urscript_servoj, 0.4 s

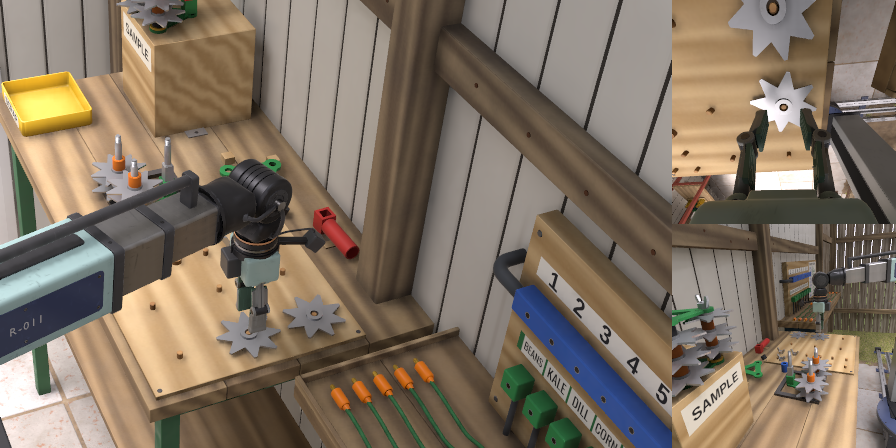R joints 71 86 64 65 0 -85 22, 242 -555 32, 0 0 -100, -100 5 0, 40. Torso joints 665. Base. Camera -866 -1 1184, 67 -41 -62, -46 -88 10
servoj([1.2373, 1.4928, 0.064, 0.065, 0.0002, -1.4890, 0.3843])
rq_move(150)
set_torso([0.665])
set_base([0.000, 0.000, 0.0000])

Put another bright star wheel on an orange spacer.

servoj([1.2370, 1.4832, 0.064, 0.065, -0.0035, -1.4792, 0.3853])
